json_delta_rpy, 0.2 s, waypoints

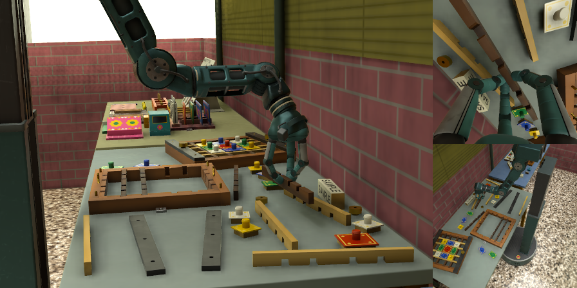R 518 -26 80, 1 0 -100, -58 81 0, 7, tips 0 -7 151, 19 11 151, -6 3 151. Base. Camera 114 -1408 438, 16 97 -19, 99 -17 -3

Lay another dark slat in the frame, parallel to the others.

{"arm": {"position": {"x": -27.6, "y": 34.6, "z": 12.7}, "rotation": {"roll": 0.0, "pitch": 0.0, "yaw": -1.1}, "grip": 0.00, "thumb": {"thumb_x": 0.0, "thumb_y": 12.4, "thumb_z": -6.9}, "index": {"index_x": -16.9, "index_y": -9.9, "index_z": -9.0}, "middle": {"middle_x": 16.3, "middle_y": -9.4, "middle_z": -11.4}}, "base": {"forward": -0.1, "left": 0.0, "turn_left": 0.0}}
